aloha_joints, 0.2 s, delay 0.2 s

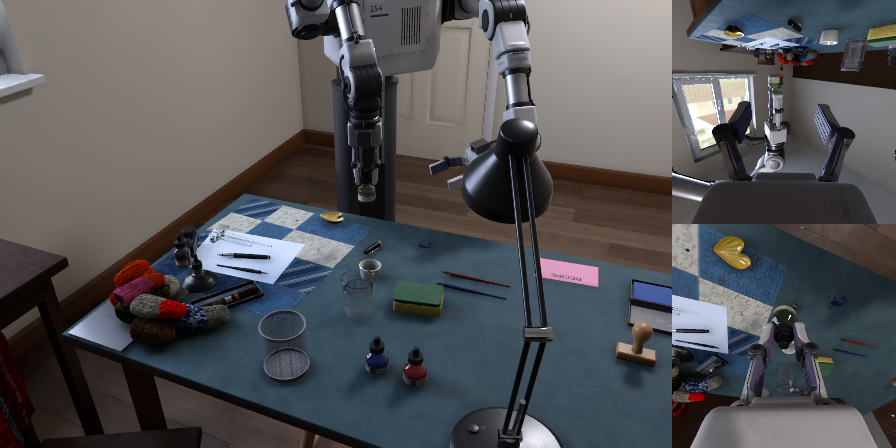R joints 126 5 94 -5 -33 24, 590 -283 172, 0 1 -100, 42 91 1, 24. L joints 97 -15 65 95 -73 -148, 616 -102 146, -3 -97 -25, 100 -3 0, 80. Torso joints 679. Camera 1701 -728 734, -82 27 -50, 34 94 -4
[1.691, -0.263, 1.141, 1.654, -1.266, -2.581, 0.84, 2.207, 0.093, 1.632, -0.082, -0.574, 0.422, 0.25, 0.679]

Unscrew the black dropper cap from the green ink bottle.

[1.691, -0.263, 1.141, 1.653, -1.266, -2.580, 0.84, 2.231, 0.349, 1.641, -0.393, -0.594, 0.796, 0.00, 0.679]
